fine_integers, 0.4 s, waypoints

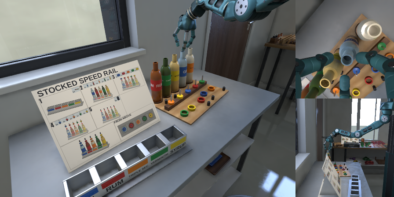R 566 -438 262, 17 -11 -98, -97 13 -19, 43, tips 0 -30 152, 26 15 153, -26 15 153. Base. Camera 294 481 503, 42 -74 -52, -89 -46 -6
56597,-43754,26157,-20132,23145,-3048,4275,0,-2968,15249,2569,1483,15290,-2569,1483,15290,0,0,0

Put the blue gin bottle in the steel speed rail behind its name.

56515,-43609,22203,-20146,23150,-3175,2203,0,-1993,15048,1325,784,14992,-1326,785,14991,1,0,1
